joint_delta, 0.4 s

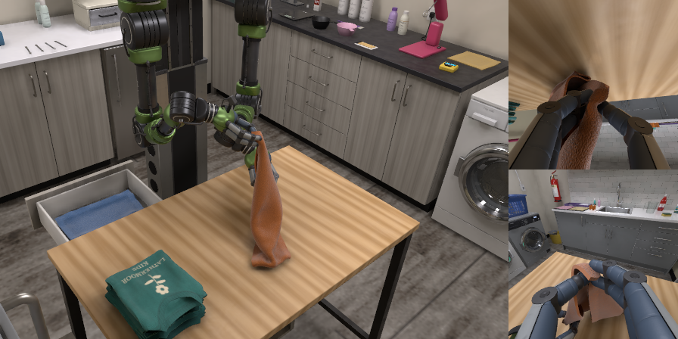R joints 7 -10 144 65 -90 56, 492 -110 1139, 88 35 -32, 40 -91 8, 0, tips 0 -6 143, 12 3 146, -12 3 145. L joints -52 -1 108 -62 -93 -53, 488 -37 915, 70 -15 -70, 31 94 10, 0, tips 0 9 146, 12 -7 148, -12 -7 147. Torso joints 637. Base. Camera 1386 -947 1851, -61 57 -56, 66 75 5

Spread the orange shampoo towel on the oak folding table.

R479555476450449435500t500527483i500477486m500479488 L568457582497588336500t500475486i500519491m500518491 B500500500
